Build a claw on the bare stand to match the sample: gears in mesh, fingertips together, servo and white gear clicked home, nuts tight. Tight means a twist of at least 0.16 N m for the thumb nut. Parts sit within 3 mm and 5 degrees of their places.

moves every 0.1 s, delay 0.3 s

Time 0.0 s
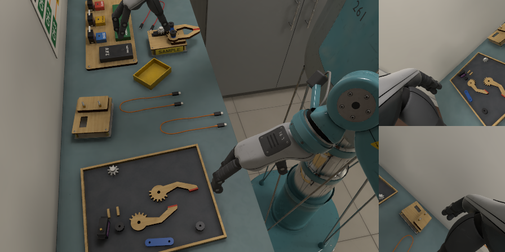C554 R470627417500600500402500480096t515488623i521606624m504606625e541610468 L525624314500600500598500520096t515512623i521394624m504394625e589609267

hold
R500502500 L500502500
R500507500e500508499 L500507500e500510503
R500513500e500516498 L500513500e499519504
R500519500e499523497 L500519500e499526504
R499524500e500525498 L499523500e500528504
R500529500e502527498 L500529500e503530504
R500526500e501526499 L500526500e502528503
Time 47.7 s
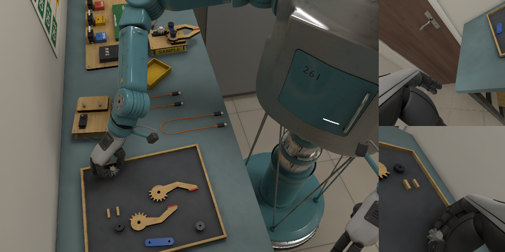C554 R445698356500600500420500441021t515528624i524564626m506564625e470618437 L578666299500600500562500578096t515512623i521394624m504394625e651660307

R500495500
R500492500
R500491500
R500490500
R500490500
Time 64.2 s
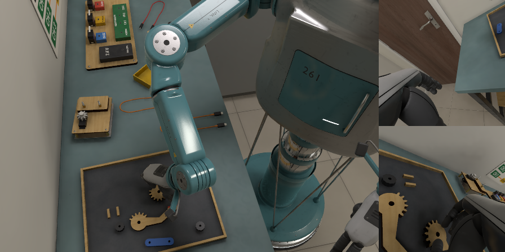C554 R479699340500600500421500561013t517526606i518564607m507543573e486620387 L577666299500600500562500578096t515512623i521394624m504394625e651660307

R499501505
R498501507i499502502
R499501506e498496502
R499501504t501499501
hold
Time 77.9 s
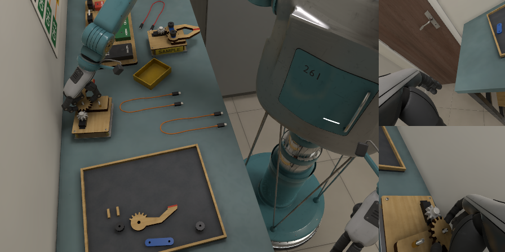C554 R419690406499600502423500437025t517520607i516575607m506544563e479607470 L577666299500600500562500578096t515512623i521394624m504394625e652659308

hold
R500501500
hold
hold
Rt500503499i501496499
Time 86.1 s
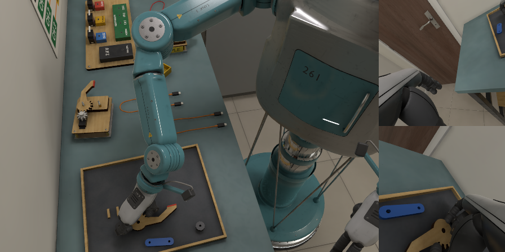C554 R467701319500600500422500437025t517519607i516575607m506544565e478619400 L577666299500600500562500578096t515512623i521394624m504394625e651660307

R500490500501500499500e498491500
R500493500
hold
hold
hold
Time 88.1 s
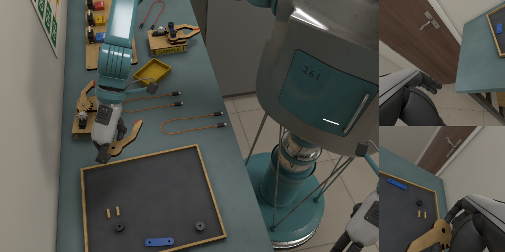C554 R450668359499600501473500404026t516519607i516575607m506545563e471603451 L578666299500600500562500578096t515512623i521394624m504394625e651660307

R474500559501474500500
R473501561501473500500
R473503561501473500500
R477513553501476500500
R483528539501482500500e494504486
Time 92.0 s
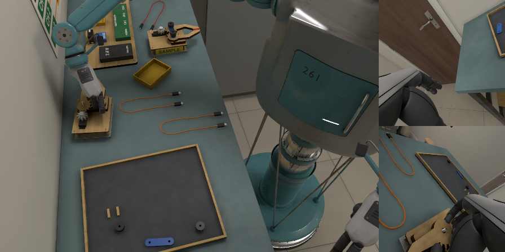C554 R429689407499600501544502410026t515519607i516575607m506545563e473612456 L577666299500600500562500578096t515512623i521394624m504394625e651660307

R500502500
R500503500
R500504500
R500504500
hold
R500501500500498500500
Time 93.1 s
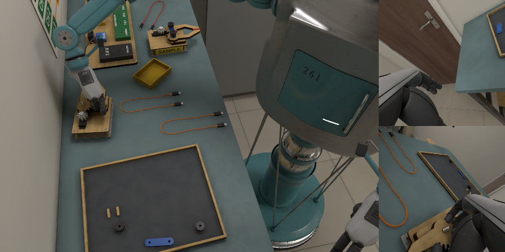C554 R430691407499600501546502411026t516519607i516575607m506545563e473613455 L578666299500600500562500578096t515512623i521394624m504394625e651660307

Rt499498500
Rt499498501i500502500
Rt499497502i499502501
Rt500497502i500502501
Rt500497502i500501501
Rt500496502
hold
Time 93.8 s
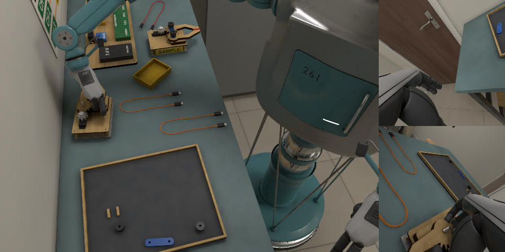C554 R430691407498600501546502411030t515517608i516578608m506545563e473613455 L578666299500600500562500578096t515512623i521394624m504394625e651660307

R499501501
R499499501t500496502
R500497501
R500491501
R500485500t500500499m500500502
R500482499t501502498i500501500m500499505
R500483500m500498507
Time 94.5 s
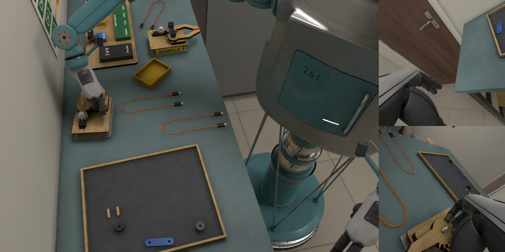C554 R429690407498600501546502411034t515513610i516579608m506545563e473612456 L577666299500600500562500578096t515512623i521394624m504394625e651660307

R500490500m500499507
R500496500m500500506
hold
hold
hold
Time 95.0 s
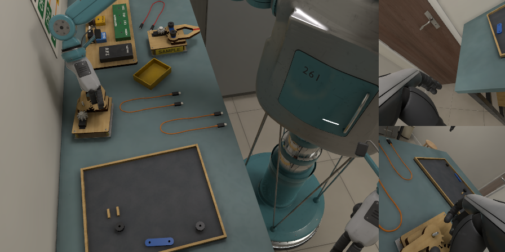C554 R429683407498600501545502411032t516515608i516579608m506543571e474610458 L577666299500600500562500578096t515512623i521394624m504394625e651660307

R500490500t501505498i501495499m500500501
R501479498500501500500
R505468491500505500500
R509466482500511500500t500502500i500499500
R516474468500519500500t500502500i500498500m500500499
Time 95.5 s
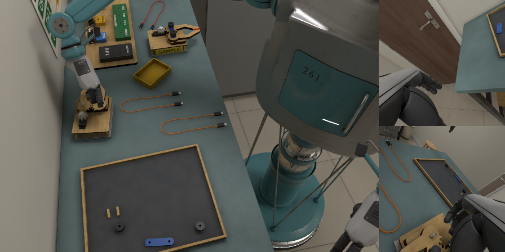C554 R429679407499600501545502411026t516518607i517576608m506543574e474609459 L577666299500600500562500578096t515512623i521394624m504394625e651660307

R523487456500526500500t500501500m499500500
R526495449500529500500t500499500
R527498447499530500500t500502499i500497499m500500499e498495498
R526500449498529500500t500501500i499500500m501500500e494493489
R525500452498527500500t500502500i500497500m500500499e492495481
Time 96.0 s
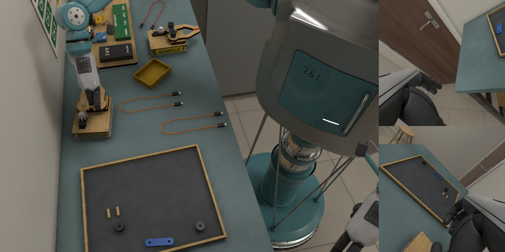C554 R438668389499600503511503401023t516520606i517573608m506543574e477606466 L578666299500600500562500578096t515512623i521394624m504394625e651660307

R525501454499527500500t500500501i500500501m500500501e490496475
R525500453499527500500t500502500i500497500m500500499e489498468
R524499452499528500500t500501500i500501500m500500501e488499459
R525500450499529500500i500501500
R526500447499530500500i500501500
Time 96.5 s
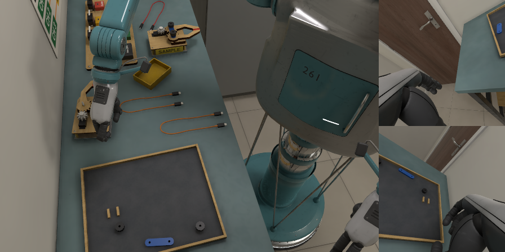C554 R451668364499600502462502407020t516522607i517571608m506543574e473603455 L577665299500600500562500578096t515512623i521394624m504394625e651660307

R527500446499531501500
R527500447499531501500
R527500447499531501500e513501422
R526501447499531500500e523501420
R527501447499531500500e532504423
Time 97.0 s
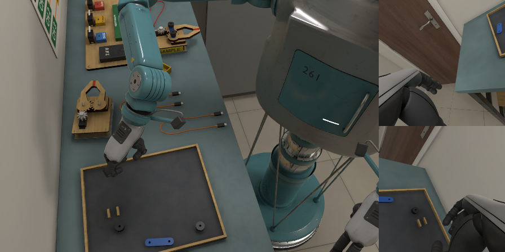C554 R465668337500600501420501439019t516523606i517571608m506543575e470604422 L577666299500600500562500578096t515512623i521394624m504394625e651660307

R527511451499528501500e539513429
R523531459500524501500e543524440
R516546471500517501500e539531456
R508553486500509500500e528532475
R501551496e517529490
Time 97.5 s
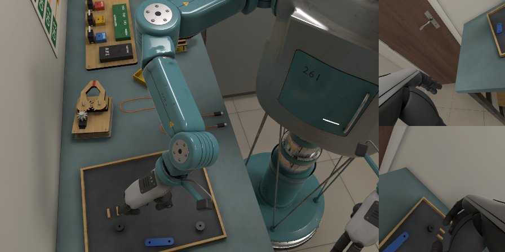C554 R478674311500600501401500487020t516523606i517571608m506543575e487609384 L578666299500600500562500578096t515512623i521394624m504394625e651660307

R498543500
R499530501
R500515501
hold
hold
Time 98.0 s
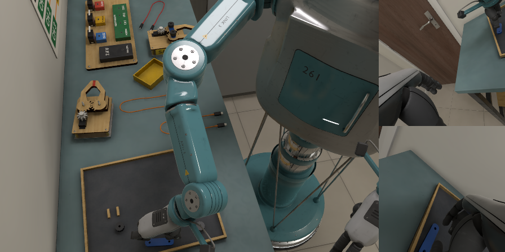C554 R480696308500600501400500495020t516523606i517571608m506543575e497623377 L577666299500600500562500578096t515512623i521394624m504394625e651660307

R499506500499501501500
R499511500
R500511500
R500507500
R500505500
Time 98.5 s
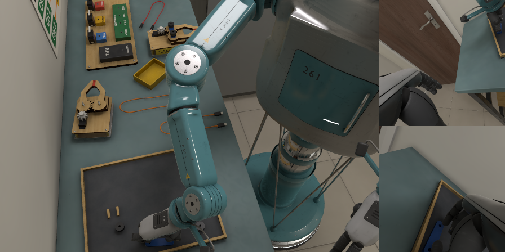C554 R480700308499600500400499496020t516523606i517571608m506543575e498625377 L577666299500600500562500578096t515512623i521394624m504394625e651660307

hold
R500503502
R500503503
R499503506t501499500
R498503509
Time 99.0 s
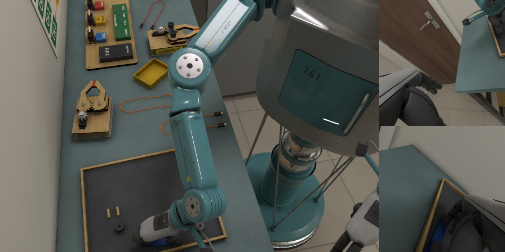C554 R480701308499600499400499496019t516523606i517571607m506543575e498626377 L578666299500600500562500578096t515512623i521394624m504394625e651660307

R497503512
R497503514t500500501i499501502
R497503514
R496503514
R496503513i499502501
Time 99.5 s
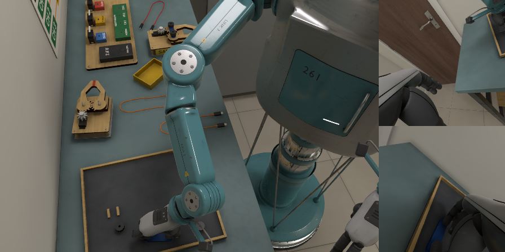C554 R479701312499600499400499496020t517522606i517570607m506543575e494626380 L578666299500600500562500578096t515512623i521394624m504394625e651660307

R497503511t499500500
R498503508e495497504
R499503506
hold
R499503502t499499501i499502502
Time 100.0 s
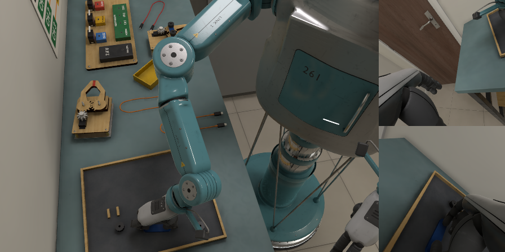C554 R478701317499600499400499496019t517523606i517571607m506543575e490625384 L578666299500600500562500578096t515512623i521394624m504394625e651660307

hold
hold
R500500501t500503500i500499501
R500497501i500498499m500500499
R499495499t501505498i501495498m500500497
R499493497500499500500t501507498i501493497
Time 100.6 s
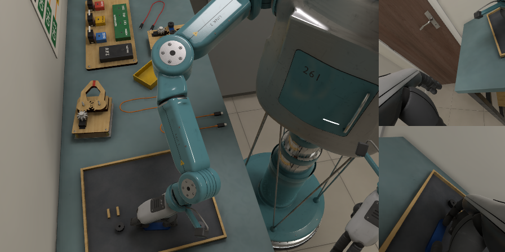C554 R477701318499600500400499496019t516523607i517570608m506543575e489624385 L578666299500600500562500578096t515512623i521394624m504394625e651660307

R499495497500489500500t501506498i501494498m500500497
R500498499500476500500t500497501i499503502m500500502
R499500500500463500500m500500502e479489525
R499500500500453499500m500500502
R500500500500448499500i500501500m500500501e478487532
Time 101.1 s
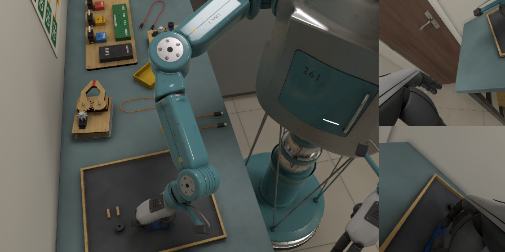C554 R477699317499600500402499480009t517530605i518564606m506543571e486622388 L578666299500600500562500578096t515512623i521394624m504394625e651660307

R500500501500448499500m500500501
R500500501500452500500e488486519
R500501501499457499500
R500500500500463499500
R499499500499471499500
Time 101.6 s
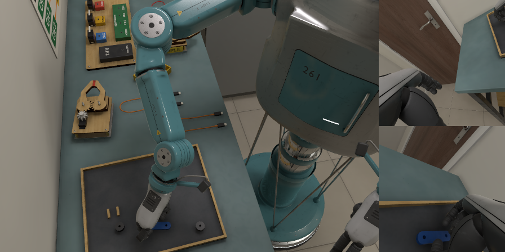C554 R477699317500600500453500412016t517525606i517568608m506543574e477615401 L577666299500600500562500578096t515512623i521394624m504394625e651660307

R499498498499478500500
R499499499499484500500
R500500500500491500500
R500501501
R500500500500499500500
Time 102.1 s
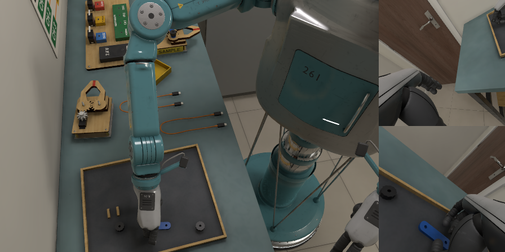C554 R477699317500600499500499400016t517525606i517568608m506543574e476610400 L578666299500600500562500578096t515512623i521394624m504394625e651660307

hold
hold
R500503501
R501506502501501500500e500505500
R501508501e501508500
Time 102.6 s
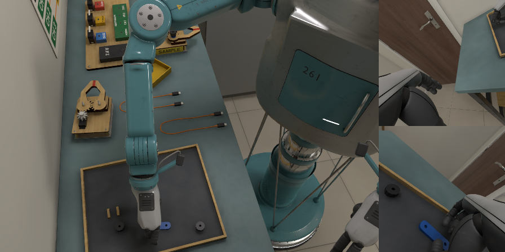C554 R477699317500600499503499400016t517525606i517568608m506543574e476611401 L577666299500600500562500578096t515512623i521394624m504394625e651660307

R500507500e501508500
R500507500e501507500
R501506500e501505499
R500503500e500503500
R500502500
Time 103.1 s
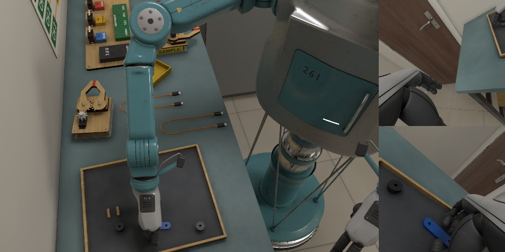C554 R477702317500600500502500400016t517525606i517568608m506543574e476615401 L577666299500600500562500578096t515512623i521394624m504394625e651660307

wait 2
Rt500505500i500496501
hold
Ri500496500
Rt501502500i501495500
Rt501502500
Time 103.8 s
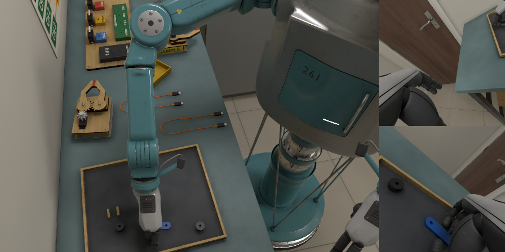C554 R477703317500600500502500400013t517527606i517566607m506543574e477615401 L578666299500600500562500578096t515512623i521394624m504394625e651660307

Rt500502500i500496501
Rt500501500i500500501
Rt500500499i500499499m500500499
Rt500502499i500498499m500500497
hold
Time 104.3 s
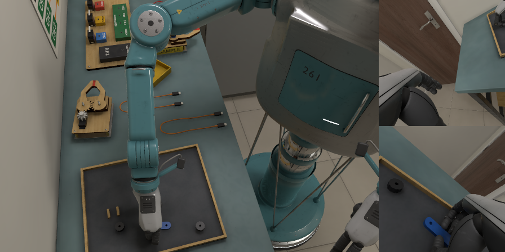C554 R477703317500600500502500400007t518531606i518561607m506543573e477615401 L577666299500600500562500578096t515512623i521394624m504394625e651660307

Rt500503499i500497499m500500497
Ri500496499m500500497
R500501501m500500497
R500499501m500500497
R500496501m500500497
R500493500
R500490500i501496498m500501498
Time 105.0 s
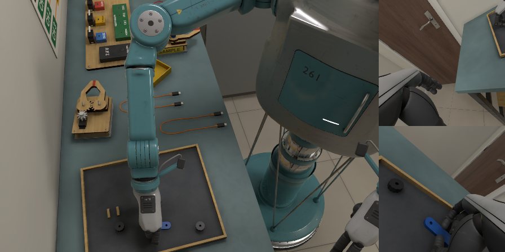C554 R477703317500600500502500400005t518532606i518561607m506543568e476615401 L577666299500600500562500578096t515512623i521394624m504394625e651660307

R500490500
R500490499
R500489499
R500490500
hold
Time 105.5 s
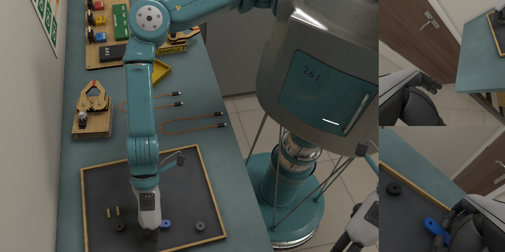C554 R477699317500600500502500400006t518532606i518561608m506544565e476612402 L577666299500600500562500578096t515512623i521394624m504394625e651660307

hold
hold
R500491500
R500479500
R500467500
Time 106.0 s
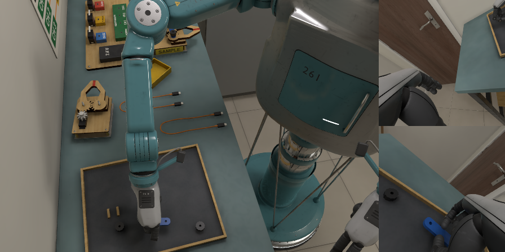C554 R477696317500600500502500400006t518532606i518561608m506544565e475611403 L577666299500600500562500578096t515512623i521394624m504394625e651660307

R500460501e497474508
R495452507
R490450516
R480463532
R472480546500499499500
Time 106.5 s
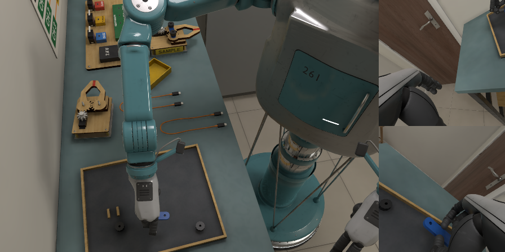C554 R477681318500600500502500400006t518532606i518561608m506544565e473600408 L577665299500600500562500578096t515512623i521394624m504394625e651660307

R467494554e492504553
R466499555e496506551
R467500555e500508550
R467500555500499499500e503510547
R466501556e506509544
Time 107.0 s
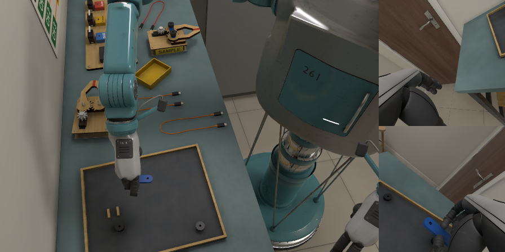C554 R464668338501600499503499400006t518532606i518561608m506544565e469598433 L577666299500600500562500578096t515512623i521394624m504394625e651660307

R465501555501499500500
R466500554501499500500
R466500555
R466500555500499499500
R466501555
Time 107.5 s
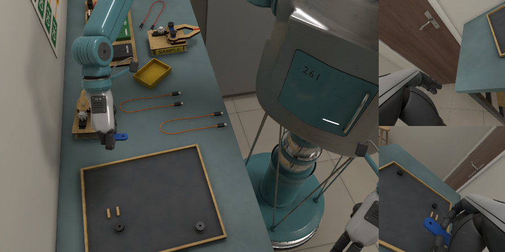C554 R447668367501600499504499400006t518532606i518561608m506544565e473603456 L577666299500600500562500578096t515512623i521394624m504394625e651660307

R467503554
R468507552
R475519541
R483532527
R491536513501499500500
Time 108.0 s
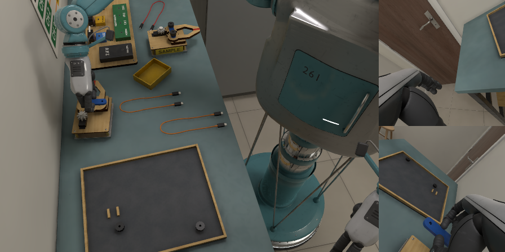C554 R430668396502600499505499400006t518532606i518561608m506544565e477606466 L577666299500600500562500578096t515512623i521394624m504394625e651660307

R497531504e495505488
R500519500e497501492
hold
hold
hold
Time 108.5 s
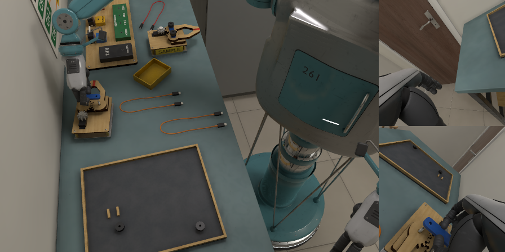C554 R423683406503600499506499400006t518532606i518561608m506544565e475609461 L577666299500600500562500578096t515512623i521394624m504394625e651660307

R500501500
R500502500500501499500
R500503500
R500503500
R500503500
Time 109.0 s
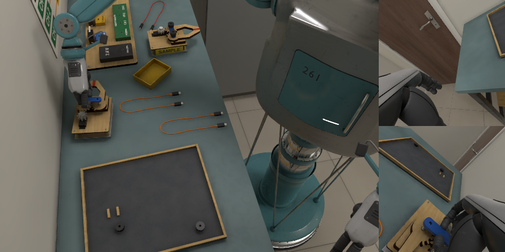C554 R423684406503600500506499400006t518532606i518561608m506544565e475609461 L577666299500600500562500578096t515512623i521394624m504394625e651660307

R500504500
R500506500
R500507500
R500507500
R500506500
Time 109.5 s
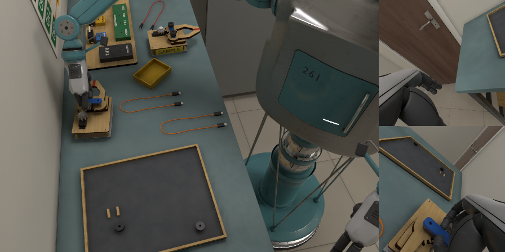C554 R423686406503600500505499400006t518532606i518561608m506544565e474610460 L577666299500600500562500578096t515512623i521394624m504394625e651660307

hold
R500501500
hold
hold
Rt500501500i500498499
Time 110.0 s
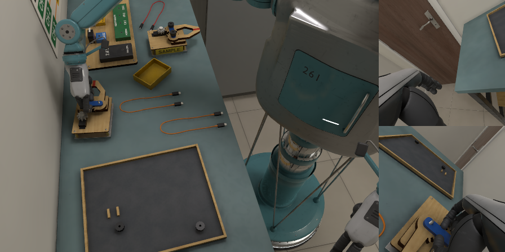C554 R423689406503600500505499400006t518532606i518561608m506544565e474611459 L577666299500600500562500578096t515512623i521394624m504394625e651660307

Rt500500499i500499500
Rt500499500i500501500
Rt500498500i500502500
Rt500497501i500503500
Rt500497500i500503500
Ri500503500m500499503
Rm500499505
